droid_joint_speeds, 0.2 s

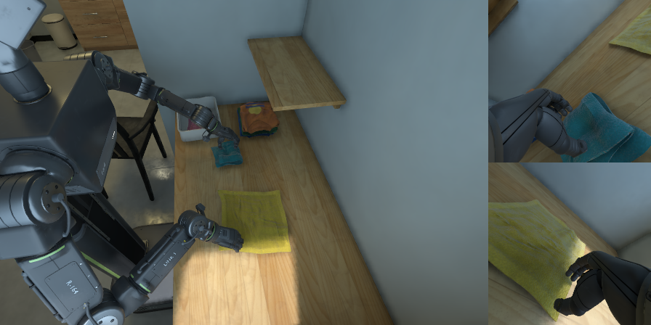R joints 3 32 -41 114 -4 -72 57, 417 -156 38, 0 0 -100, 99 -12 0, 40, tips 13 13 105, 18 66 105, 3 65 105, -11 66 102, -23 68 92. L joints 6 51 -35 111 17 -57 50, 452 269 60, 0 0 -100, -100 -4 0, 52, tips 13 -7 105, 18 -71 105, 3 -72 105, -10 -73 102, -23 -74 92. Torso joints 812. Base. Camera 417 -461 864, 9 62 -78, 99 -13 2

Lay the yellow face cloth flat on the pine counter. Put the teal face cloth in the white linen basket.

[0.00, 0.00, 0.00, 0.00, 0.00, 0.00, 0.00, 0.50, 0.000, 0.000, 0.000, 0.000, 0.000, 0.000, 0.000, 0.000, 0.000, 0.000, 0.000, 0.000, 0.000, 0.000, 0.000, 0.00, -0.09, -0.04, -0.07, -0.09, 0.02, 0.01, 0.35, 0.000, 0.000, 0.000, 0.000, 0.000, 0.000, 0.000, 0.000, 0.000, 0.000, 0.000, 0.000, 0.000, 0.000, 0.000, 0.000, 0.000, 0.000, 0.00]
